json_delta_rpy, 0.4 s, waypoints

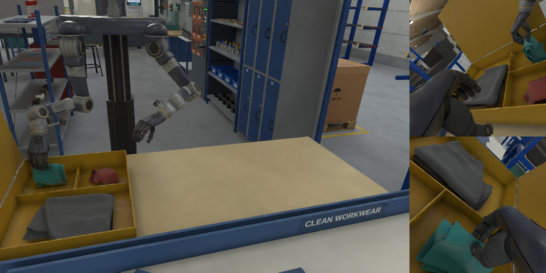R 439 -347 111, 3 0 -100, 100 4 3, 6, tips 14 39 123, 21 60 125, 4 61 125, -13 56 122, -28 57 109. L 484 74 223, 19 -35 -92, -43 81 -40, 60, tips 15 -9 124, 21 -84 125, 4 -84 126, -12 -85 122, -27 -86 109. Base. Camera 1746 -30 809, -87 28 -41, 29 96 4

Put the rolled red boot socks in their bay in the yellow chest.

{"right": {"position": {"x": 8.6, "y": -0.2, "z": -8.4}, "rotation": {"roll": 0.0, "pitch": 0.1, "yaw": 0.0}, "grip": 0.00, "thumb": {"thumb_x": 3.6, "thumb_y": 12.3, "thumb_z": -4.5}, "index": {"index_x": -0.3, "index_y": -9.0, "index_z": -3.0}, "middle": {"middle_x": 0.9, "middle_y": -4.7, "middle_z": -1.8}, "ring": {"ring_x": 0.1, "ring_y": -0.9, "ring_z": -0.3}, "little": {"little_x": 0.1, "little_y": 0.9, "little_z": 0.0}}, "left": {"thumb": {"thumb_x": 0.1, "thumb_y": 0.2, "thumb_z": 0.0}, "index": {"index_x": -0.1, "index_y": 0.0, "index_z": 0.1}, "middle": {"middle_x": 0.0, "middle_y": -0.1, "middle_z": -0.9}, "ring": {"ring_x": 0.0, "ring_y": -0.2, "ring_z": 0.0}, "little": {"little_x": 0.1, "little_y": 0.0, "little_z": 0.0}}, "base": {"forward": 0.0, "left": -0.3, "turn_left": 0.0}}
